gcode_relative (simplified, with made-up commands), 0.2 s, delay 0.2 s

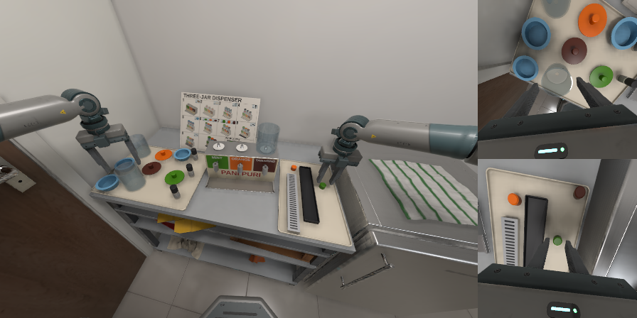R 599 -354 50, 0 0 -100, -16 -99 0, 41. L 585 490 128, 0 0 -100, 45 -90 0, 99. Base. Head 2 42. Camera 139 3 582, 74 3 -67, 4 -100 0

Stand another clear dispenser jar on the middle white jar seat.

T2 G91 G1 X0.4 Y0.2 Z-12.7
